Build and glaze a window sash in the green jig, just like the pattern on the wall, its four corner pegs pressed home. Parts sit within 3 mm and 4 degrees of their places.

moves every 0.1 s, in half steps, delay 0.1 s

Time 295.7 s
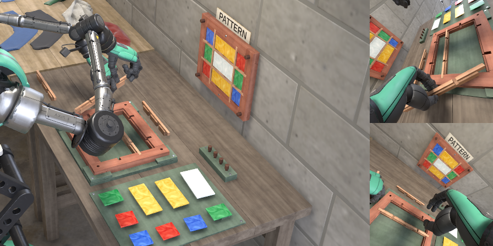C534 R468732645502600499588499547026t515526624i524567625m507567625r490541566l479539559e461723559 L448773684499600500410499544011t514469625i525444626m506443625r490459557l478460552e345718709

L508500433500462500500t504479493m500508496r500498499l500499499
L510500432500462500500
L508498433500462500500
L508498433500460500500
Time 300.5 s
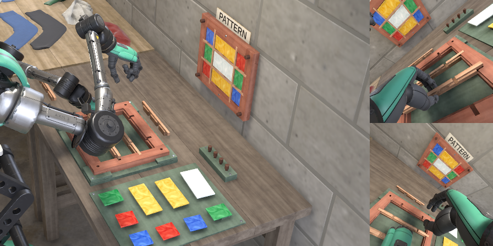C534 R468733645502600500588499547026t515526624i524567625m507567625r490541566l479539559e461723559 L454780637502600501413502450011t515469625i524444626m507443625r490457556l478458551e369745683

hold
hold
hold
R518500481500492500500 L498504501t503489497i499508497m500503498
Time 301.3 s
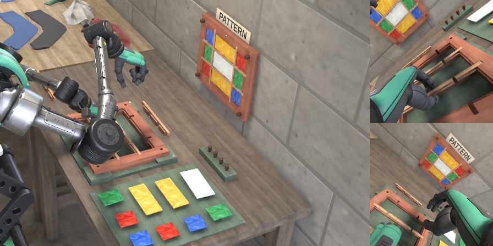C534 R475733638502600500582499557026t515526624i524567625m507567625r490541566l479539559e462724548 L453783637502600501413502450014t515471625i524443626m506442626r490457556l478458551e368745683

R569516428500466500500 L500454504t500502500i500497500m500497500
R569522428500466500500 L492446527t500506500i500489500m500491500r500502504l500501503
R568528431500466500500 L483452556t500507499i500488499m500489499r500501504
R566536432501468502500 L472470580t500504499i500491499r500502507l501502506e454470555
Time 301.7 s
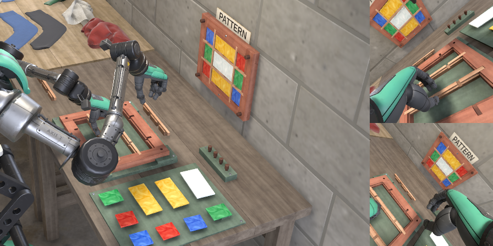C534 R490737623501600500565499576026t515526624i524567625m507567625r490541566l479539559e460722527 L453776639503600501414503450021t515474625i523438626m506437626r490457556l478458551e368744684

R563542435501470502500 L465488594t500501500m500496500r500500504l501501503e435464561
R560552438500472500500 L458498597499500503500i501499500r500500503l501502503e421460559
R554562443500474500500 L453500597r500500502l501501503e416454552
R542576455500478500500 L450500594e413446550
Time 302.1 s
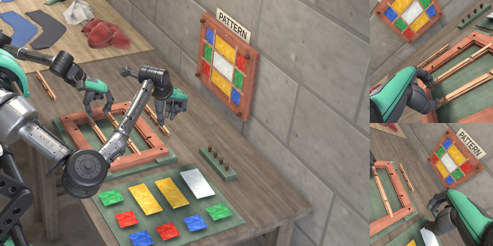C534 R503746609500600500547500588026t515526624i524567625m507567625r490541566l479539559e456721515 L446772658502600500413502450034t515478624i523429625m506429625r490459563l479460556e356737696

R529582467500484500500 L444500590500502500500r500500502l500500502
R516556482 L440500588r500500502
L438500587r500501501
L432500585499500503500r500501501
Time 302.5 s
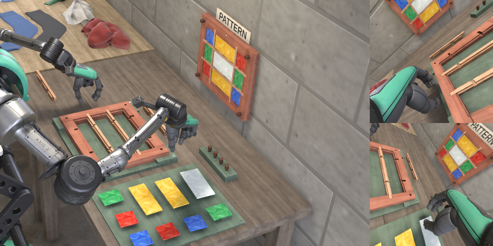C534 R510761601499600500536500593026t515526624i524567625m507567625r490541566l479539559e453723512 L435772677502600500413502451034t515478625i524429626m506429626r490459565l479461559e336724706

L428500580
L426498576
L425498573500502500500
L421500570
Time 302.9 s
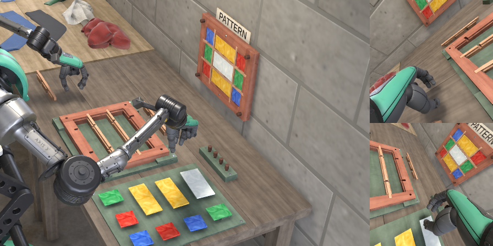C534 R510761602499600500536500593026t515526624i524567625m507567625r490541566l479539559e453723512 L420772695501600500413501451034t515478625i524429626m506429626r490460566l479461559e320702710

L418502567
L415508566499500503500
L419518560
L436532543
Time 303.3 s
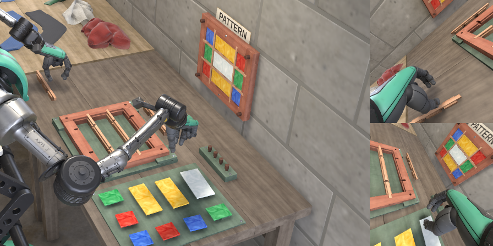C534 R510761601499600500536500593026t515526624i524567625m507567625r490541566l479539559e453723512 L403773709500600500413500451034t515478625i524429626m506429626r490460566l479461559e312676706

L457542528
L480530513
hold
L500500500500502500500
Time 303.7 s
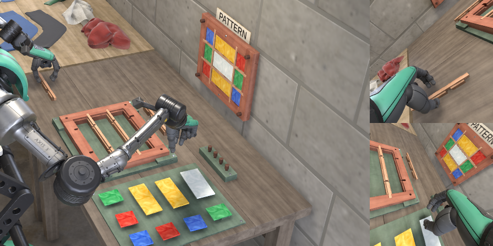C534 R510761602500600500536500593026t515526624i524567625m507567625r490541566l479539559e453723512 L393780716500600499413500451034t515478625i524429626m506429626r490460566l479461559e310673705

hold
L500500500500500500500
L500504500t500496500i500503500m500503500
L500526500t500494500i500506500m500505500
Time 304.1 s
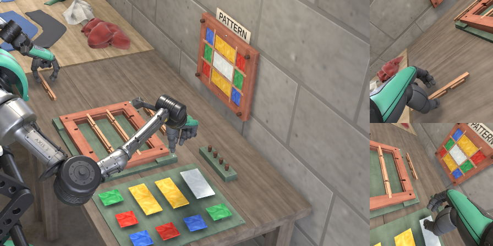C534 R510761601500600500536500593026t515526624i524567625m507567625r490541566l479539559e453723512 L393780716500600499412500452034t515478625i524429626m506429626r490460566l479461559e310673705

L500544500t500494500m500505500
L500536500t500494500i500506500m500506500
Lt500495500i500506500m500505500
L500500500500500500500t500495500i500506500m500506500
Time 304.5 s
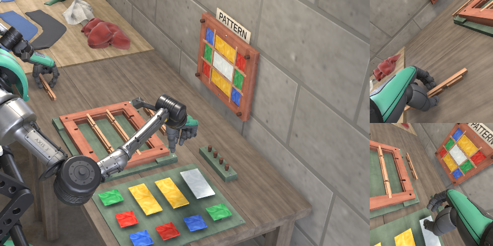C534 R510761602500600500536500593026t515526624i524567625m507567625r490541566l479539559e453723512 L393787716500600499412499452021t515471625i524435626m506435626r490460566l479461559e311679706

Lt500495500i500506500m500506500
Lt500499500i500501500m500506500
Lt500495498i499503499m500502499
Lt501487496i499506498m500504497r500500498l500499499
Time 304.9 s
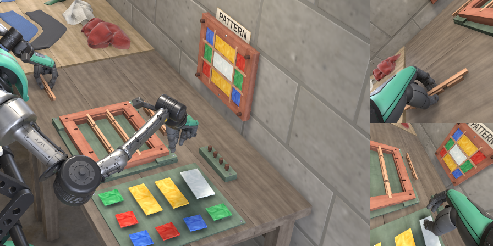C534 R510761601500600500536500593026t515526624i524567625m507567625r490541566l479539559e453723512 L393787716500600499412499452013t515469625i524440626m506440626r490460566l479461559e311679706

Lt502480493i498509497m500506496r500500497l501500497
Lt502480493i498510497m500508496l501499497
L499496498t502480493i498510496m499509496r500500497
L501480497r500500497l500500498
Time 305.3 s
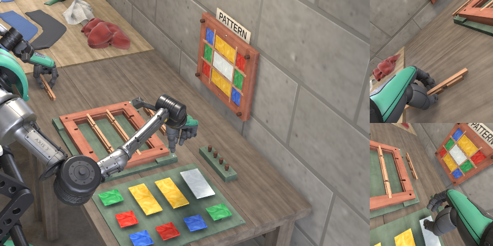C534 R510761601500600500536500593026t515526624i524567625m507567625r490541566l479539559e453723512 L393787716500600499412499452011t515466624i524441626m506440625r490460563l479461557e311679706

L508462492500504500500l500500498
L524448474500514500500m500509496r500500497l500500498
L539444454500524500500
L551456438500532500500r500499497l500499498
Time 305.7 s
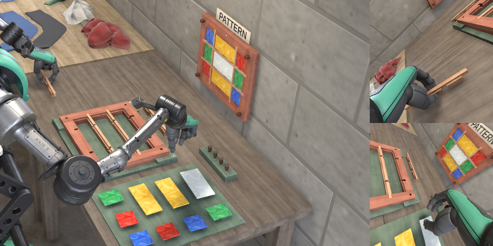C534 R510761602500600500536500593026t515526624i524567625m507567625r490541566l479539559e453723512 L396780713500600499410500456011t515466624i524441625m506440625r490460560l479460554e311674705

L560472428500536500500e512526512
L565488423500538500500
L565494425500538500500r499499498l500499498
L564498426500538500500
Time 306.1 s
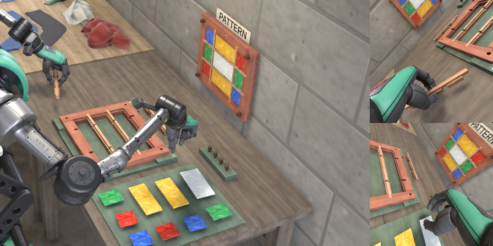C534 R510761601499600500536500593026t515526624i524567625m507567625r490541566l479539559e453723512 L408773699500600499402500479011t515466624i524441625m506440625r491459558l479459552e313679708

L564498426499538498500
L564498426499540498500r500498499
L564498426500540500500
L565500423500538500500
